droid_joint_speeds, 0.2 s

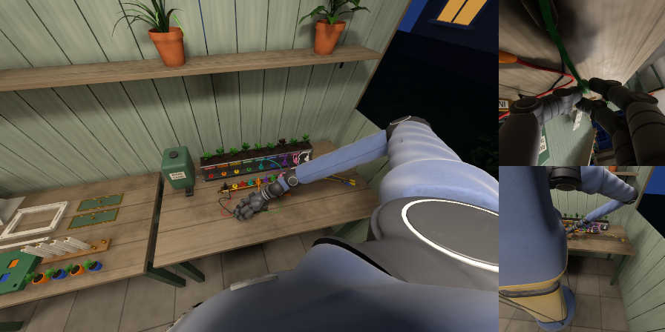R joints 64 61 -116 115 -7 7 -22, 531 -136 896, 12 80 -59, -87 37 32, 0, tips 0 -11 175, 15 18 179, -15 2 175. Torso joints 923. Base. Camera 128 -40 1736, 61 -26 -75, -40 -92 0

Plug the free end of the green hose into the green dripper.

[0.35, 0.27, -0.04, 0.28, -0.29, -0.41, -0.63, 1.00, 0.000, 0.008, -0.003, 0.000, 0.000, 0.000, 0.000, -0.005, -0.003, 0.003, 0.000, 0.000, 0.00]
